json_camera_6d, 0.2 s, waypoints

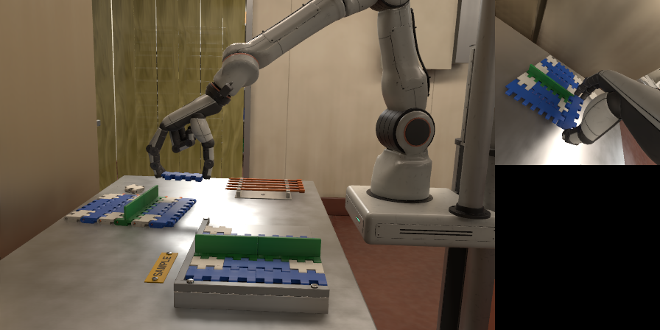R -159 14 1124, -3 98 20, -99 -5 10, 94, tips 21 8 177, 34 124 178, 9 124 178, -14 60 80, -31 60 72. Base. Camera 315, 2 -98 -19
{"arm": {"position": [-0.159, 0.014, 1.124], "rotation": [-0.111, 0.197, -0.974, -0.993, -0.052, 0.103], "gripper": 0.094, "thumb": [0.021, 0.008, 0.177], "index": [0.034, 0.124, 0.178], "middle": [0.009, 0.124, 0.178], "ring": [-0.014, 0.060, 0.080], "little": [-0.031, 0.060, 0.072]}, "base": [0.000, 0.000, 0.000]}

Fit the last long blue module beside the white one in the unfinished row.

{"arm": {"position": [-0.122, 0.023, 1.075], "rotation": [-0.162, 0.181, -0.970, -0.987, -0.044, 0.157], "gripper": 0.080, "thumb": [0.022, 0.024, 0.177], "index": [0.034, 0.115, 0.178], "middle": [0.009, 0.116, 0.177], "ring": [-0.014, 0.061, 0.080], "little": [-0.030, 0.059, 0.072]}, "base": [0.000, 0.000, 0.000]}
